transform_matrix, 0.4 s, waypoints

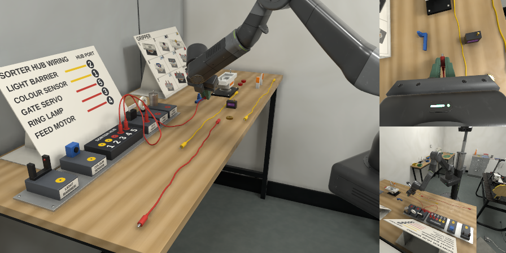R 763 120 62, 40 -45 -80, -84 -53 -12, 11. Base. Camera -293 855 465, 78 -49 -39, -53 -85 0
matrix: 0.373 -0.837 0.401 0.763 -0.713 -0.535 -0.453 0.120 0.594 -0.117 -0.796 0.062; gripper: 0.011
base: 0.000 0.000 0.000

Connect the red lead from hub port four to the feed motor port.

matrix: 0.148 -0.935 0.324 0.764 -0.955 -0.220 -0.198 0.162 0.256 -0.280 -0.925 0.074; gripper: 0.000
base: 0.000 0.001 -0.001
